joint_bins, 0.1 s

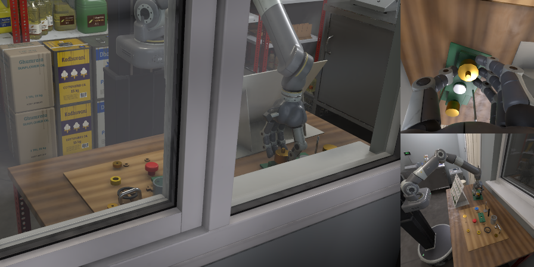R joints -28 58 -33 76 15 65 148, 719 94 898, 1 0 -100, -100 -6 -1, 44, tips 0 -33 176, 30 26 177, 0 35 179, -30 26 177. Torso joints 803. Base. Camera 1800 -945 1641, -75 51 -43, 54 84 6

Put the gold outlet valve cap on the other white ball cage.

131 127 132 128 124 126 113 84 128 127 128 128 129 128 128 129 128 128 129 128 128 128 128 128
